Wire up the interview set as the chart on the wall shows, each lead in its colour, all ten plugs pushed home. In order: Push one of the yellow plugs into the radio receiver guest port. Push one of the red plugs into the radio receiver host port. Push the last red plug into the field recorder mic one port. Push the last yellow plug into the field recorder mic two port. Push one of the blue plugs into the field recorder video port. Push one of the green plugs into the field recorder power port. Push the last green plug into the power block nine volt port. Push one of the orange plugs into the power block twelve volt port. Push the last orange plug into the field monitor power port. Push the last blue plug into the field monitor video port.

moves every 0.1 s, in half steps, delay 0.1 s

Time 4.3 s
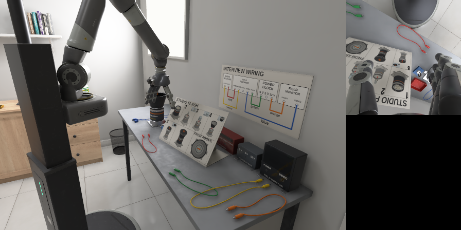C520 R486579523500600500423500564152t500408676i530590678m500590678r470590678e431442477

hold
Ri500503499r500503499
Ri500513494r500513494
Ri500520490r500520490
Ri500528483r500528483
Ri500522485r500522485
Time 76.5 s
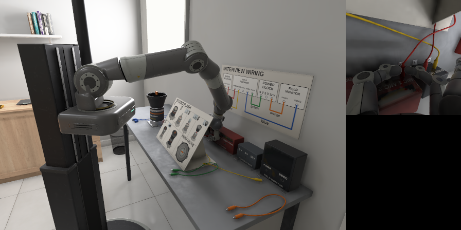C520 R562637533484591537459460582007t500483657i530626655m500513660r470625657e524511448

R496490486i500499501m500511500
R496478469499498499500t500495501m500508500
R502474448496498496500t500498501m500503501
R513476429494498495500i500499501
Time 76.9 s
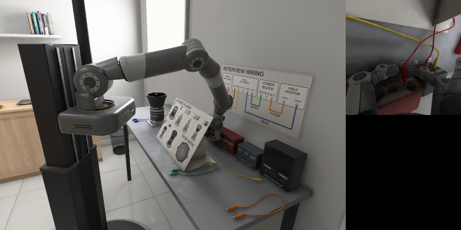C520 R562634528485592536458461582023t500476657i530626656m500523660r470624658e523506444

R527482411493496493500m500499500
R539488397491496492500r500501499
R543492393492498490500
R545496393492498490500
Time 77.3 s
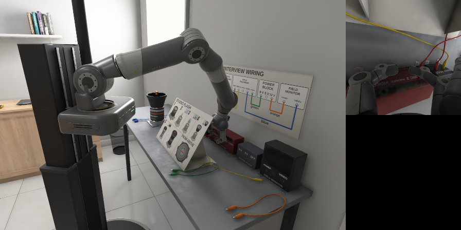C520 R569630508490595531454468583024t500476658i530625656m500522660r470624658e522499433

R547496394490500491500
R547496394490500491500
R544494394491500489500
R544494394491502489500
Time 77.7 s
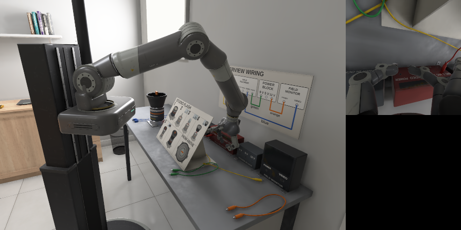C520 R579629484497597524452477585023t500476658i530625657m500522660r470623658e520496423

R547494394491502489500
R547494394491502489500
R548494396491502489500
R547496397491502489500
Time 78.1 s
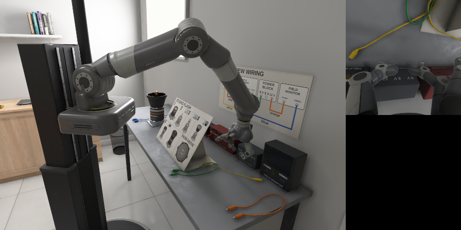C520 R589628460506598518451487586023t500476658i530625657m500522660r470623658e518494415

R539502409490502491500
R536508424491502492500
R526518448495500493500
R515522468497500494500
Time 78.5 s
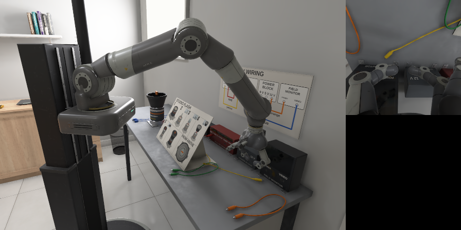C520 R598629441512599512451495587023t500476658i530625657m500522660r470623658e518497410

R505516486
hold
hold
R501502496496506507500t500498500m500502500
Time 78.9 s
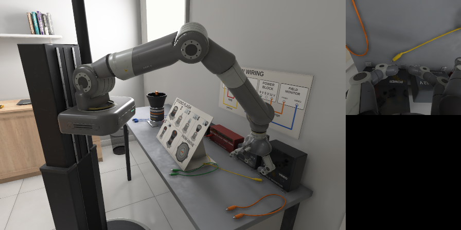C520 R599632438514598511451497587023t500476658i530625657m500522660r470623658e519498409

R504508490492512515500
R505524488491514519500
R502538489490514520500
R501544490494510513500
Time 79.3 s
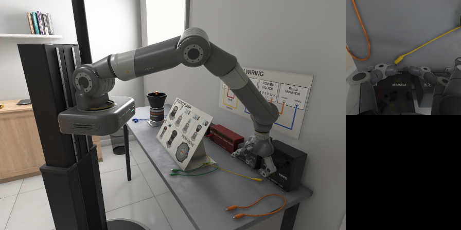C520 R600635435503600505460496591027t500474658i530625657m500524660r470623658e523507416

R500544497496504504500
R499536499
R500526500
R503514500500500500500
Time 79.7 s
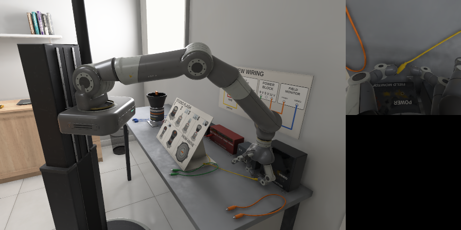C520 R600644434499600503463497593027t500474658i530625657m500524660r470623658e525514418

R500504500
hold
hold
Rt500505500m500496500
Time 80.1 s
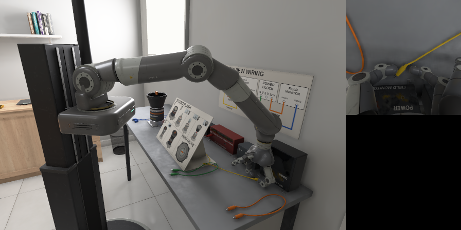C520 R600645434499600503463497593027t500474658i530625657m500524660r470623658e525515418

Rt500506500m500495500
Rm500495500
Rt500504500m500495500
Rm500495500
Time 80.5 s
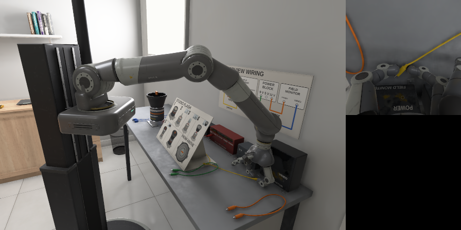C520 R600645434499600503463497593016t500479658i530625657m500519660r470623658e525515418

Rt500503500m500495500
Rt500503500m500495500
Rt500501500m500499500
Rt500504497i500497503m500492495r500499500
